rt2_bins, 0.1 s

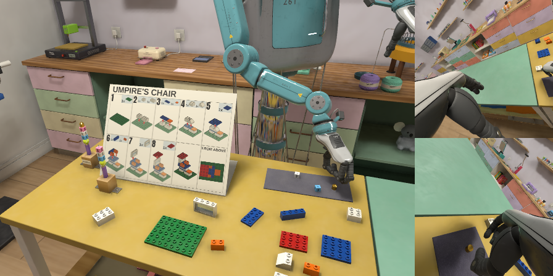R 483 -72 44, 0 0 -100, 100 -3 0, 14, tips 17 27 106, 17 67 108, 6 44 74. L 400 170 349, 0 0 -100, -100 0 0, 96, tips 15 12 123, 21 -106 124, 4 -106 125. Base. Camera 1033 -637 580, -83 27 -49, 32 95 -2

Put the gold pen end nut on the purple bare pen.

0 128 128 128 128 128 128 219 128 128 128 128 128 128 128 128 128 128 128 128 128 128 128 0 128 128 128 128 128 128 128 128 128 128 128 128
